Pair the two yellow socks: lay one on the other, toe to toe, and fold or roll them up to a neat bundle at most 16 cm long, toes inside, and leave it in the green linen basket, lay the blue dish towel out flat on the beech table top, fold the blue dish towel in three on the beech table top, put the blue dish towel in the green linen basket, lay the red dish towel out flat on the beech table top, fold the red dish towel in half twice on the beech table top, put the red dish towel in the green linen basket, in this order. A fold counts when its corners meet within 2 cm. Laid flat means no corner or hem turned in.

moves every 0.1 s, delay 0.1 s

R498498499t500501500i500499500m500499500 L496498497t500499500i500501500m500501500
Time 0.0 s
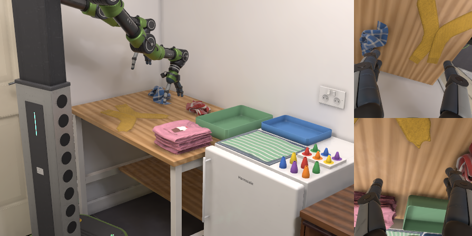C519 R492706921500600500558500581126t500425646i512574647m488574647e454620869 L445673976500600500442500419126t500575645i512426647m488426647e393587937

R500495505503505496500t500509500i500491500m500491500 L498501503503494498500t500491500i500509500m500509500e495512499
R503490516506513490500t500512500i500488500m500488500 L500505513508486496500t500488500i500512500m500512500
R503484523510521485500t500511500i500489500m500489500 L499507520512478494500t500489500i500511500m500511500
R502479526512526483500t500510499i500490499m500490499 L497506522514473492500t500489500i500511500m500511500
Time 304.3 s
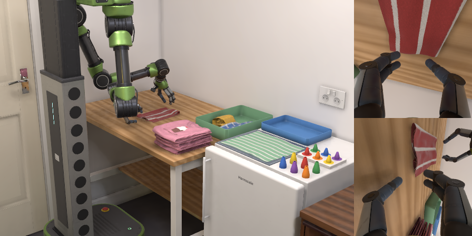C519 R442730909558556560540417539043t500469645i512530647m488530647e438681799 L484725963530595507446511583052t500535646i512466647m488466647e394681925

L502501501509544518500
L501501501507545515500
L501502502504546512500
L500502502501546510500
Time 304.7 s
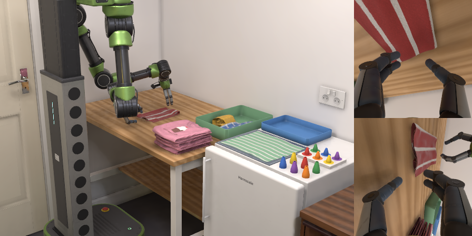C519 R442730909558556560540417539043t500469645i512530647m488530647e438681799 L485726964515599504492497600052t500535646i512466647m488466647e394681925

L501503503500547509500
L501503502499547508500
L502504502499547508500
L502504502499547508500
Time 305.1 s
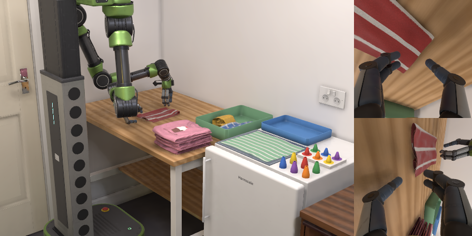C519 R442730909558556560540417539043t500469645i512530647m488530647e438681799 L485727964504600497543500590052t500535646i512466647m488466647e393681926

L502503502499545507500
L501502502499533505500
hold
hold
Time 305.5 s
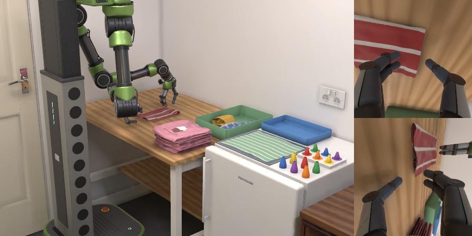C519 R442730909558556560540417539043t500469645i512530647m488530647e438681799 L486728965496600496575506566052t500535646i512466647m488466647e393681928

hold
L499499499
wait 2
L498510500499500502500
L497519501497500504500
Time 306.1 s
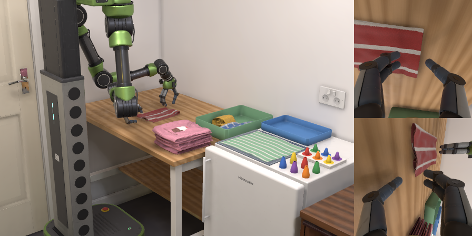C519 R442730909558556560540417539043t500469645i512530647m488530647e438681799 L486728965496600496576506565052t500535646i512466647m488466647e393681928

L497523501497500504500
L498520501
L498516500
L499514500
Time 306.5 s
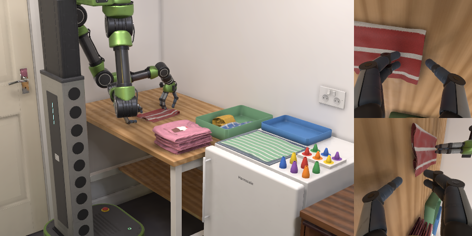C519 R442730909558556560540417539043t500469645i512530647m488530647e438681799 L485735965492599493576511565052t500535646i512466647m488466647e395680929

hold
L499505500
hold
hold
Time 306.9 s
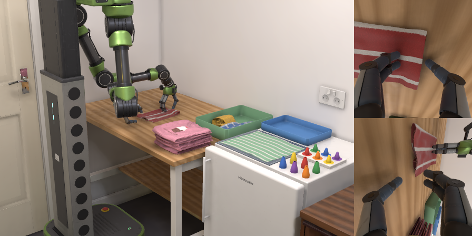C519 R442730909558556560540417539043t500469645i512530647m488530647e438681799 L485738965492599493576510565051t500534645i512466647m488466647e395680929

L497503498499500501500t500496500i500505500m500504500
L496503497498500502500t500495500m500505500
L495503496498500503500i500505500m500505500
L494503496498500503500t500495500i500506500m500505500
L494504496497500503500t500496500i500506500m500505500
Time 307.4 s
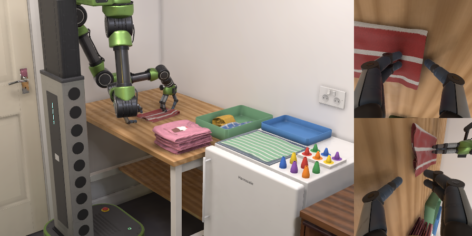C519 R442730909558556560540417539043t500469645i512530647m488530647e438681799 L485738964491599493575512565043t500531645i512471647m488471647e395680929

L494504496497500503500t500496500i500506500m500505500
L494504496497500504500t500496501i500506500m500505500
L493504496497500504500i500506500m500505500
L493504496497500504500t500496501i500506500m500505500
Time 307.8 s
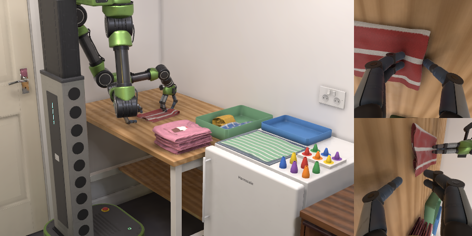C519 R442730909558556560540417539043t500469645i512530647m488530647e438681799 L484738964489599491575514564035t500529645i512477647m488476647e395680929

L493505495496500505500t500495500i500506500m500505500
L493505495496500505500t500494500i500506500m500505500
L493505495t500494500i500506500m500505500
L493504496497500503500t500495500i500506500m500505500
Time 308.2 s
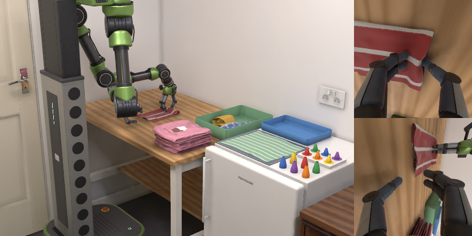C519 R442730909558556560540417539043t500469645i512530647m488530647e438681799 L483737963486598488575518564025t500525645i512484647m488482647e396679930

L493504496t500495500i500506500m500505500
Lt500496500i500506499m500505500
L495503497t500496501i500506500m500505500
Lt500496501i500506500m500505500
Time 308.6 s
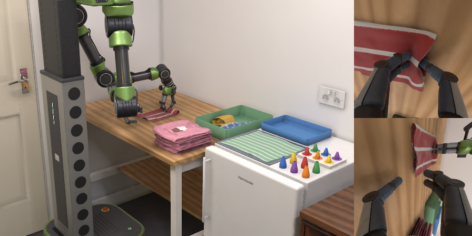C519 R442730909558556560540417539043t500469645i512530647m488530647e438681799 L482738962485598487574520564014t500520645i512490647m488487647e396680930

L497503498t500496501i500506500m500506500
Lt500495500i500507499m500506500
Lt500494500i500508499m500506500
Lt500494499m500507499
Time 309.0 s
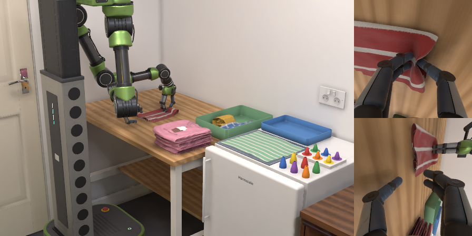C519 R442730909558556560540417539043t500469645i512530647m488530647e438681799 L482738962485598486574521564005t500516646i512495647m488492647e396680930

Lt500494500m500507499
Lt500492497i500508497m500507497
Lt500479490i500518491m500517492
Lt500468481i500527484m500526485
Lt500466478i500529482m500528483
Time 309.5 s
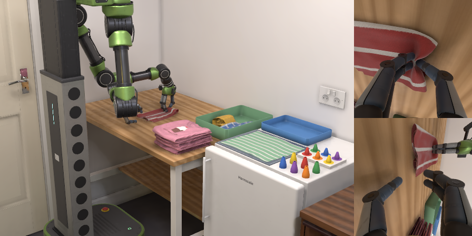C519 R442730909558556560540417539043t500469645i512530647m488530647e438681799 L481738962484598486574521564000t500513646i512497647m488495647e396679930

Lt500467479m500527484
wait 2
L497493499502500498500
L496483498504500496500
L494473496506501494500i500528483
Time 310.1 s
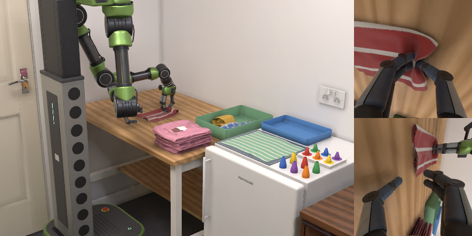C519 R442730909558556560540417539043t500469645i512530647m488530647e438681799 L481736962485598488574519564000t500513645i512497647m488496647e394680929

L493466494506501493500
L489460491506500493500
L486455488506500493500
L483451485505500494500
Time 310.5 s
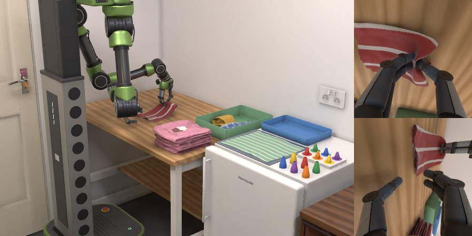C519 R442730909558556560540417539043t500469645i512530647m488530647e438681799 L479724959493600495576509565000t500513645i512497647m488496647e388683926

L481450484505500495500
L481451484504500496500
L482452485503500497500
L483454486
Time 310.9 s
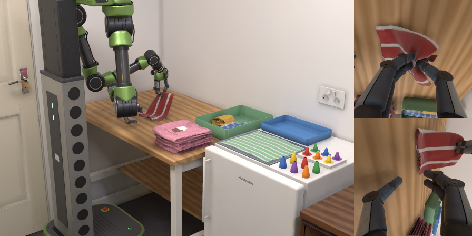C519 R442730909558556560540417539043t500469645i512530647m488530647e438681799 L473708955499600500576501565000t500513645i512497647m488496647e383684923

L485455487
L486456487
L487458488
L490470491
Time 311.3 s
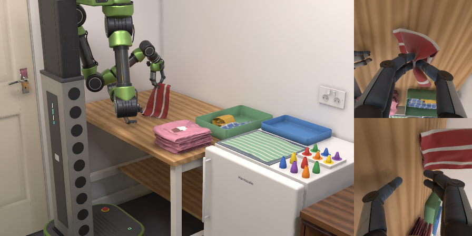C519 R442730909558556560540417539043t500469645i512530647m488530647e438681799 L469694951500600500576500565000t500513645i512497647m488496647e384684923

L493483494
hold
hold
L499499500
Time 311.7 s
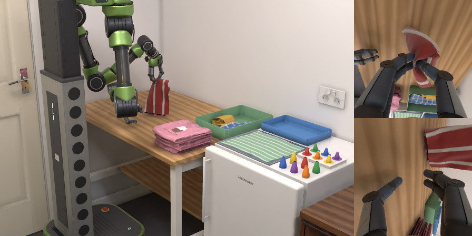C519 R442730909558556560540417539043t500469645i512530647m488530647e438681799 L467690949499600500576500565000t500513645i512497647m488496647e385683923

hold
hold
hold
hold
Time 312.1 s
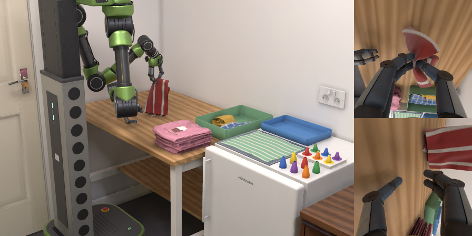C519 R442730909558556560540417539043t500469645i512530647m488530647e438681799 L467690949499600500576501565000t500513645i512497647m488496647e385683923

hold
hold
hold
hold
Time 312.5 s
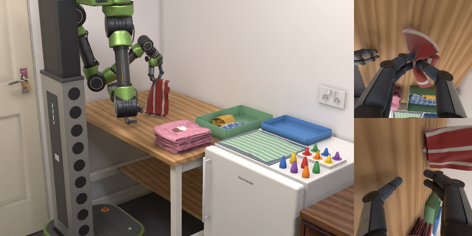C519 R442730909558556560540417539043t500469645i512530647m488530647e438681799 L467690949499600500576501565000t500513645i512497647m488496647e385683923

hold
hold
hold
hold
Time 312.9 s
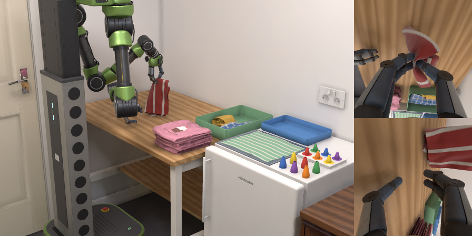C519 R442730909558556560540417539043t500469645i512530647m488530647e438681799 L467690949499600500576501565000t500513645i512497647m488496647e385683923

hold
hold
hold
hold
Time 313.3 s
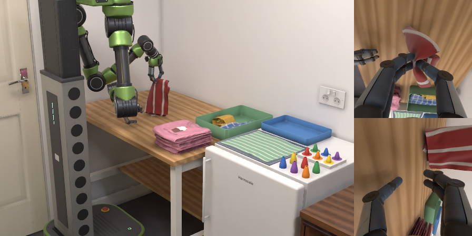C519 R442730909558556560540417539043t500469645i512530647m488530647e438681799 L467690949499600500576501565000t500513645i512497647m488496647e385683923

hold
hold
hold
hold
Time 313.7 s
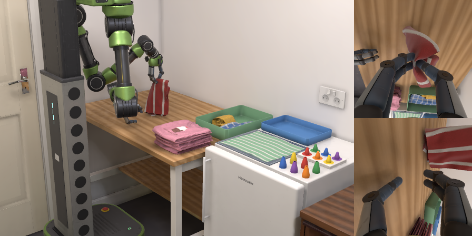C519 R442730909558556560540417539043t500469645i512530647m488530647e438681799 L467690949499600500576501565000t500513645i512497647m488496647e385683923

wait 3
R512491496492490496500t500502500i500497500m500497500 L499497500
R524482492483480492500t500504499m500497499 L499495500
R534474488477472489500t500514496i500489497m500489497 L499493500500500499500
R537472487474469488500t500502500i500498500m500498500 L499493500
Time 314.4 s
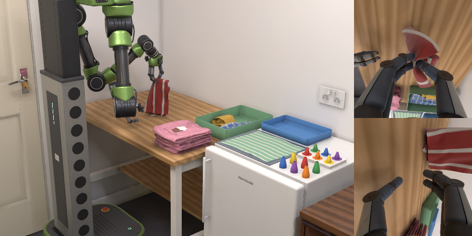C519 R446727908553559561530420552039t500471645i512528647m488527646e434680798 L467689949499600500576501565000t500513645i512497647m488496647e386683923

R538471487473468488500t500512497i500490498m500490498 L499493500
R538471489474467488500t500496502i500502501m500502501 L499493500
R539471492476467488500i500502501m500502501 L499493500
R539471494479465488500 L499493500
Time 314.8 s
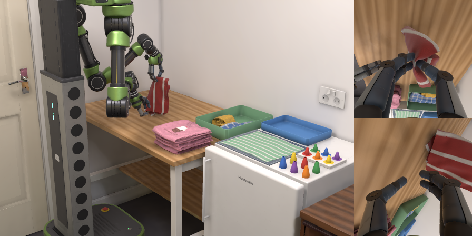C519 R459718904539570559496437578025t500479644i512521646m488521645e426681801 L467687949500600500576500565000t500513645i512497647m488496647e387683923

R541471496486463489500 L499493499
R542471498492460490500 L499493499
R543471501496458492500 L499493499
R543471505498457492500 L499493499
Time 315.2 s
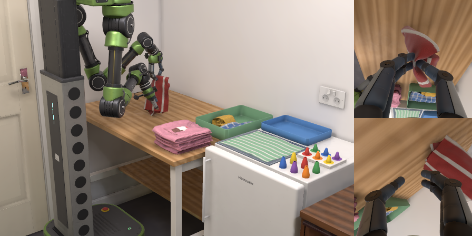C519 R471709903521576561457451576033t500474645i512525647m488525647e419683807 L467685949500600500576500565000t500513645i512497647m488496647e388683923

R543472508499457492500 L499493500
R542473511500457492500 L500493500
R540476513503458491500 L500494500
R538478515506459490500 L499494500
